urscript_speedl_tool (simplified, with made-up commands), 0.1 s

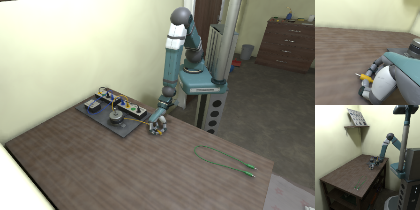R -4 669 643, 21 83 -51, -92 0 -38, 2, tips 18 33 106, 19 55 109, 6 45 62. Base. Camera 667, -1 60 80, 100 2 0

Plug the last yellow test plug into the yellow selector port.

speedl(in_tool([0.000, 0.000, 0.000, 0.00, 0.00, 0.00]), a=5)
rq_move(255)
set_thumb([0.000, 0.000, 0.000])
set_index([0.000, 0.000, 0.000])
set_middle([0.000, 0.000, 0.000])
set_base([0.000, 0.000, 0.00])
